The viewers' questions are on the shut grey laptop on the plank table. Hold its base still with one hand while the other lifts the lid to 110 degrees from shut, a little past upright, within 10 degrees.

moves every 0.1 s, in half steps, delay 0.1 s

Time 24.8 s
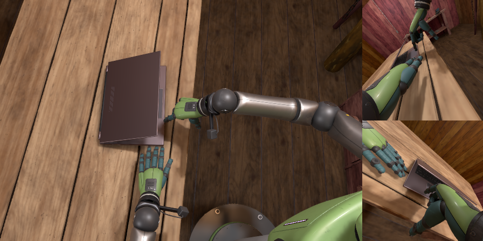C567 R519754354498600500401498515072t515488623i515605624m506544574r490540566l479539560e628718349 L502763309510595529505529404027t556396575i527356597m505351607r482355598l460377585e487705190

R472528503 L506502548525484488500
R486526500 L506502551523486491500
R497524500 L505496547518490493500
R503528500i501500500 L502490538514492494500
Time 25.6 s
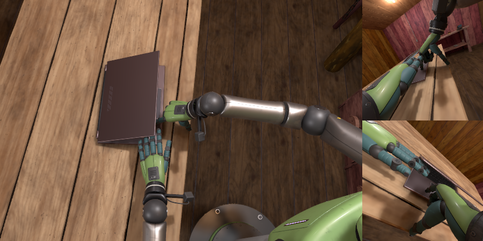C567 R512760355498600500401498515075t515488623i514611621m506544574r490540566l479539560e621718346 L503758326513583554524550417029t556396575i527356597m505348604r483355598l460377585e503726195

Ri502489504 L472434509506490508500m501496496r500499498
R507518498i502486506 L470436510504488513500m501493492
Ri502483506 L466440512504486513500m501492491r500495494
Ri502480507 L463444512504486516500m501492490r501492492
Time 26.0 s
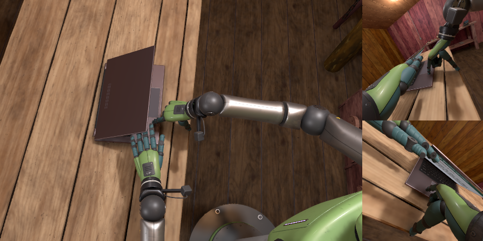C567 R512761355498600500401498515077t515488623i515616619m506544574r490540566l479539560e621718346 L497749327507584553529549418027t556396575i527356597m504352608r482364607l460377585e505728196

Ri502478508 L461446512504484516500r500490490
Ri502477508 L456448513504482516500m500494493r500489488
Ri501477507 L451454513503482517500m499493492r498488487
L445456513503482517500r498489487
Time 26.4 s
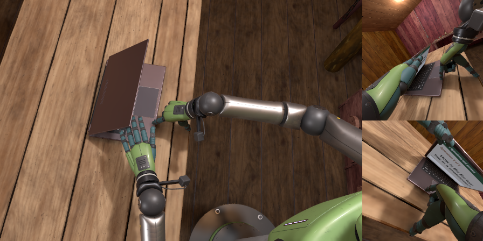C567 R512761355498600500401498515076t515488623i516614620m506544574r490540566l479539560e621718346 L489740329494584553534552422029t556396575i527356597m506349604r485363606l460377585e507733202

Ri500494501 L445468511502484513500m499499499r498491489
Ri499497501 L444482509499486510500m500503504r499500500
Ri499498500 L441484509499488510500m500504505r500502504
Ri499497501 L436488508499488507500m500502503r500503505
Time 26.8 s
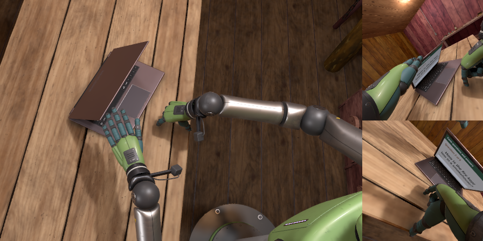C567 R513762355500600500401500515070t515488623i516601625m506544574r490540566l479539560e621718346 L477732332480583552538556426031t556396575i527356597m505344598r482352593l460377585e506734208

Ri499496501 L435492506500492506500m500501501
L434496505499494504500m500501501r500500499
Ri499495501 L434500502m500501500
L432504501
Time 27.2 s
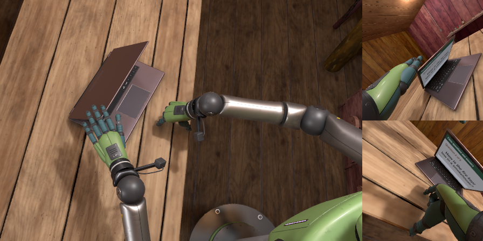C567 R513762355500600500401500515070t515488623i516601625m506544574r490540566l479539560e621718346 L462729333473582550540557428030t556396575i527356597m505346602r482355597l460377585e501732212

L438506501r500499498
L448510499
L460510501
Ri500495501 L472508500
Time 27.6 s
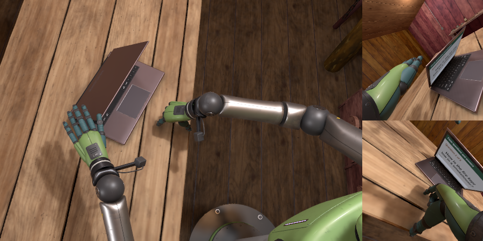C567 R513762355500600500401500514070t515488623i515601625m506544574r490540566l479539560e621718346 L449731333472582550540557428030t556396575i527356597m505347601r483357600l460377585e494727212

L483506500r500497497
Ri500494501
Rt501501500 Lr499497497
Ri499493501 Lr499498497
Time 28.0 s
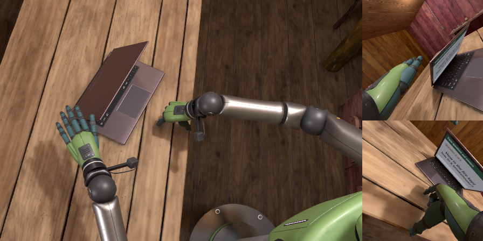C567 R513762355500600500401500514070t515488623i516601625m506544574r490540566l479539560e621718346 L445732333472582550540557428030t556396575i527356597m505347601r483355598l460377585e492725212

Ri499492502
hold
Ri500491502 Lr500499498
Ri500491502 Lr500499498
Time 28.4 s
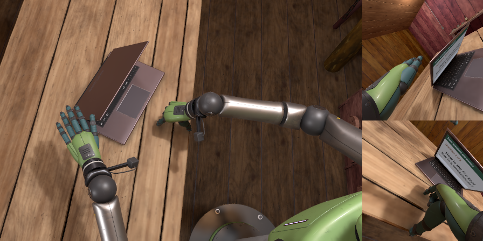C567 R512762355500600500401500514069t515488623i515601625m506544574r490540566l479539560e621718346 L445732333472582550540557429030t556396575i527356597m505347601r482356599l460377585e493725212

Lr500499498
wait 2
Rt500501500
hold
Rt500502500
Rt500503500
Rt500504501
Ri499491502
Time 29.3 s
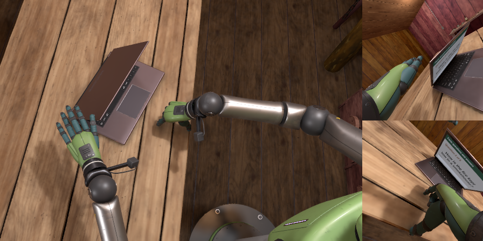C567 R512762355500600500401500515068t515489623i515600625m506544574r490540566l479539560e621718346 L445732333472582550540557428030t556396575i527356597m505347601r482358601l460377585e493725212

hold
hold
Rt501502500
Rt501501500
hold
Rt501502500i500492501
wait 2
Rt500501501i500492502
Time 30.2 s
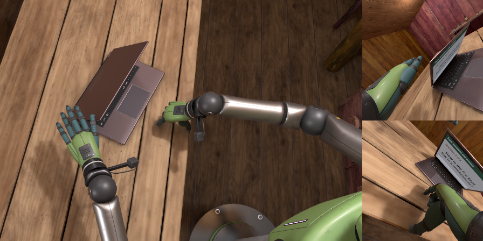C567 R512761355500600500401500514065t516492623i515600625m506544574r490540566l479539560e621718346 L445732333472582550540557428030t556396575i527356597m505347601r482358601l460377585e493725212

Ri500491502
hold
hold
Rt499500499
hold
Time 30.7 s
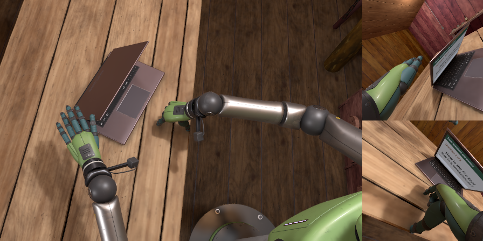C567 R512761355500600500401500515065t516492624i515600625m506544574r490540566l479539560e621718346 L445732333472582550540557428030t556396575i527356597m505347601r482358601l460377585e493725212

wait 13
Ri501491502
hold
hold
hold
hold
hold
hold
hold
Ri500491502
hold
hold
hold
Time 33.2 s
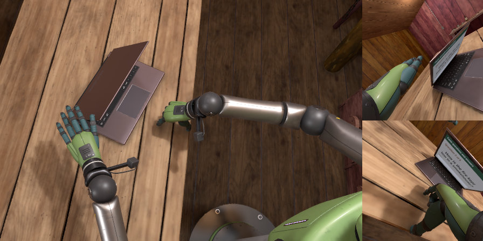C567 R512761355500600500401500515065t516492623i516600625m506544574r490540566l479539560e621718346 L445732333472582550540557428030t556396575i527356597m505347601r482358601l460377585e493725212

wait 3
Rt501500500
hold
hold
Ri500492502
hold
hold
R507492501i500493501 L503496483
R503472500t501500500 L505490466
R481458485501508501500t500498501i500497500 L508490457501502499500
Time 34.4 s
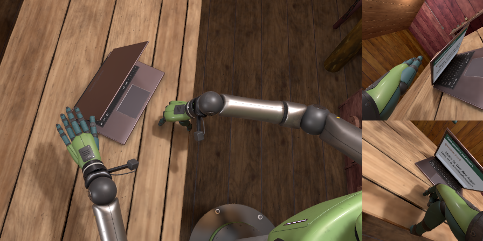C567 R513760355501600500401501515062t516492623i515594627m506544574r490540566l479539560e621717346 L445731330472582550540557428030t556396575i527356597m505347601r482358601l460377585e493725211

R459460471503516506500t499496501i500510498 L511494457
R440468458503524508500i500512497e452484486 L516496457500504497500
R431478450502526510500i500510498e445466494 L521498459
R434490453503524508500e445462494 L521500456500504497500
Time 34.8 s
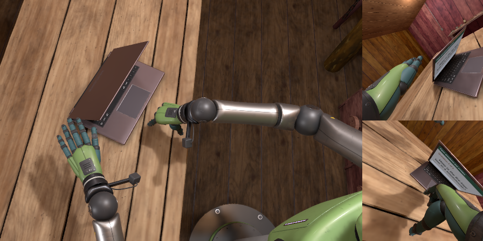C567 R505753350498600501403497526069t516488623i515602625m506544574r490540566l479539560e614715345 L448730322474582551540557428030t556396575i527356597m505347601r482358601l460377585e494721200

R444504460503520508500e449466489 L521502456500504497500
R449516464502516507500e453470485 L521502456500504497500
R454520467500514506500e454472481 L521502459500504497500
R471514481501508504500e472482486 L514502474
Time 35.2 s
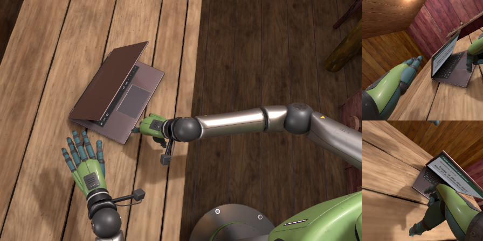C567 R490754339492600504409491542071t516488623i515605624m506544574r490540566l479539560e603707342 L453730312477583552539556427030t556396575i527356597m505347601r482358601l460377585e497717189

R491504494 L506500491500502500500
hold
hold
hold
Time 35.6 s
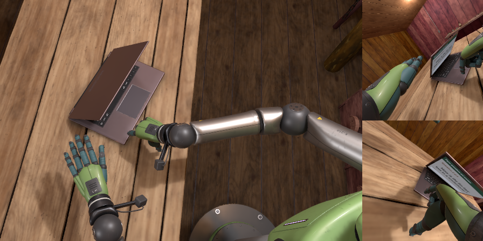C567 R488755338490599505411489543071t516488623i515605624m506544574r490540566l479539560e599705341 L455730309478583552538556426030t556396575i527356597m505347601r482358601l460377585e498714185

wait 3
Rt515509503i501507497m500500505r500500501
Rt547538497i504515493m499510532r500500517l500499504
Rt559568480i508529482m497553551r497527548l496508529
Rt538587460i509527481m498597529r492578546l488542544
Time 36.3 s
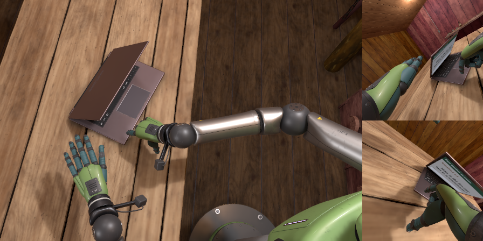C567 R488755338490599505411489543064t535499625i517612621m506544585r490539570l479539561e599705341 L455730309478583552538556426030t556396575i527356597m505347601r482358601l460377585e498714185

Rt496581455i507522481m500597493r493598515l479576524
Rt479552469r496576484l485573496
Rl495540485
Rt490506498m500505495r500511489l500514489
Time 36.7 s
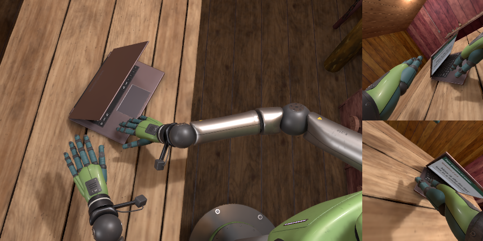C567 R488755338490599505411489543033t566597577i526642599m504648607r482634608l460608598e599705341 L455730309478583552538556426030t556396575i527356597m505347601r482358601l460377585e498714185

R500504500t495502499l500505494
R500522500e497498500
R500542500t499500500l500502498e496496499
R500546500t501500500e496502493
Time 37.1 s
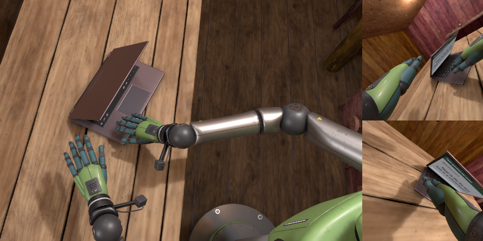C567 R488757338490599505410489543030t555604574i526643597m504653602r482645597l460622586e599705341 L455730309478583552538556426030t556396575i527356597m505347601r482358601l460377585e498714185

R500544500t501500500
R500540500
R500534500
R500526500
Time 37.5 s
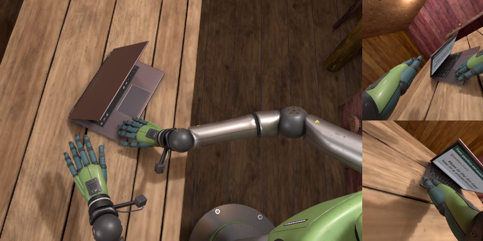C567 R488766338490599505411489543030t556604574i526643597m504653602r482645597l460623585e598707339 L455730309478583552538556426030t556396575i527356597m505347601r482358601l460377585e498714185

R503522500i500501499
R508520500i501500500r500499501 L504502496
R517518500497496494500i501498502m500496505 L511504491500502497500
R528514500497492494500 L520504486500504497500
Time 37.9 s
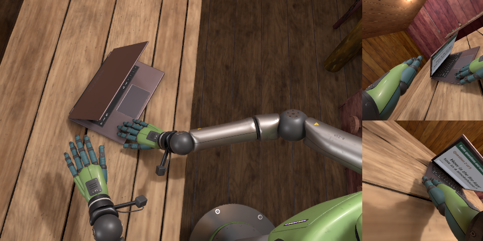C567 R488770338488599506411487543033t556604574i526646595m504657597r482647595l460623585e599709338 L455730309478583552538556426030t556396575i527356597m505347601r482358601l460377585e499714185

R541512501497488494500m501495507 L527506484500506497500
R551512502497486494500i500496504m501494508 L537508483501506496500
R555512504496484493500i500495505m501493508r500497504 L544510484500508494500
R558512504496482493500m500492510 L552516484500510494500
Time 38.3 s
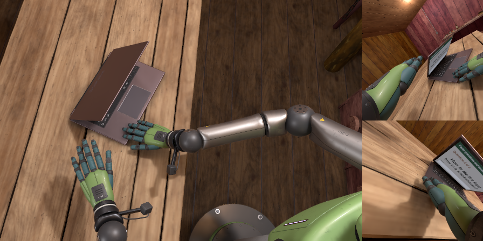C567 R495770338487599505407486535034t556604574i527646594m505659596r482647594l460623585e607710343 L461732306482583553536556425030t556396575i527356597m505347601r482358601l460377585e501712180

R558512506497482492500i500497504m500492510r500496505 L561518487501510493500
R560512508498484493500i499498503m500491511r500495506 L569524489500510492500
R555510509497484494500i499501500 L575528492500512492500
R551504511497482494500r500501500 L582536496500512492500
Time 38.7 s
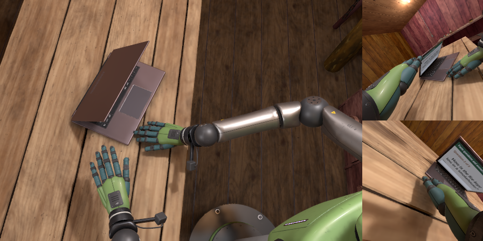C567 R507771339488599504403487522030t556604574i527642598m505655600r482644598l460623585e618710351 L475736303491584554533554423030t556396575i527356597m505347601r482358601l460377585e506711175

R550504512497484494500i500501499m499494506 L582544499500512492500
R545504514499486496500 L578546506501512493500
R541506512499486496500m499493507r500500499 L569542509501512493500
R533506509499490496500r500501499 L551530513500510494500
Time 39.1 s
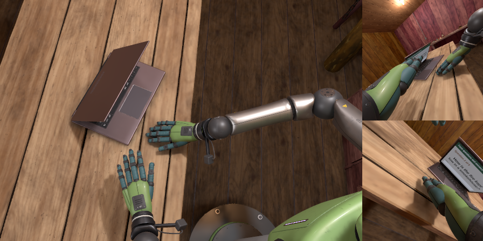C567 R516771341488599502401488512030t556604574i526643597m505655601r482645598l460623585e628708356 L491744302499584555530552420030t556396575i527356597m505347601r482358601l460377585e513714173

R523504508499494496500m500493508r500500499 L533520515499506496500
R513504504499496496500m500493508 L517510511
Rm500492508
hold
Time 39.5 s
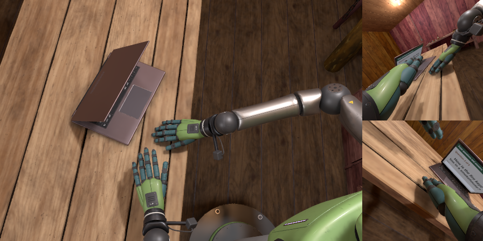C567 R521771343488599501401488504030t556604574i527644597m504654601r482645597l460623585e632705359 L501750305505584555527551419030t556396575i527356597m505347601r482358601l460377585e515718175

Rm500492508
Rm500492509
Le508506500
Le525520503
Le540530505
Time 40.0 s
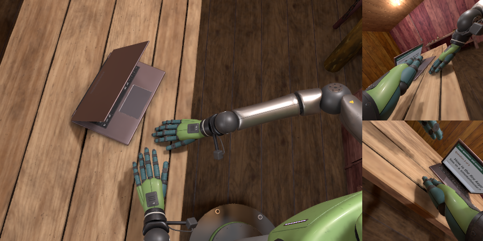C567 R521771343488599500401488504030t556604574i527644597m504654601r482645597l460623585e632705359 L501750305506584555527551419030t556396575i527356597m505347601r482358601l460377585e515718175

Rm501492508 Le545534508
Le550536512
Le557540516
Le561542523
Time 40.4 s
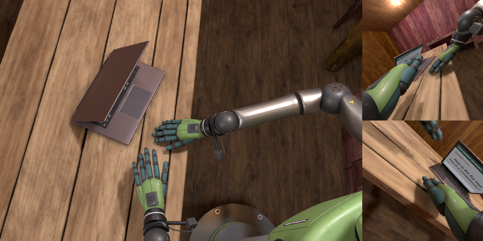C567 R521771343487599500401487504030t556604574i527644597m504653602r482645597l460623585e632705359 L501750305506584555527551418030t556396575i527356597m505347601r482358601l460377585e525725177

Le564542529
R503504500 L493500502e548536530
R501496499500502494500 L475496503497504494500e497516523
R499484499 L455492503496506490500
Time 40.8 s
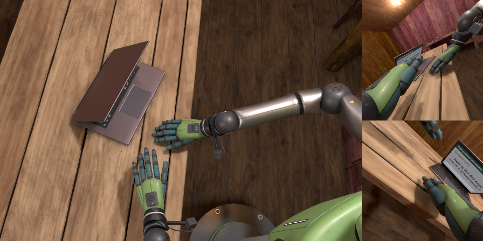C567 R521771343487599500401487504030t556604574i527644597m504653602r482645597l460623585e632705359 L501750305506584555527551419030t556396575i527356597m505347601r482358601l460377585e537734183

R499472499 L435490506494508486500
R500464500 L422486508491510483500
R499468501m500503497 L410484510490512482500
R499480499m500507493 L401484513488512480500
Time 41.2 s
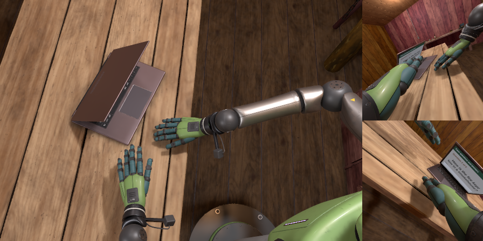C567 R521766343489599501401489505026t556604574i527644597m505646609r482645597l460623585e632703360 L490748306515585551526546415030t556396575i527356597m505347601r482358601l460377585e521731186

L400486517487512479500
R500496500 L401486524488514478500
L400486531488514478500
L404490538488514478500
